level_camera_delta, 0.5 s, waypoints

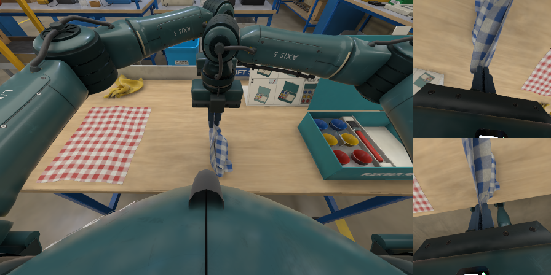R 20 311 300, -2 100 0, 100 2 2, 4. L 28 313 445, 1 100 -1, -100 1 -3, 2. Base. Head 0 52. Camera 546, 0 78 62, 100 0 0

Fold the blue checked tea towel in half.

R455534499500501500497 L456534499500502500498 B499500500 E499500
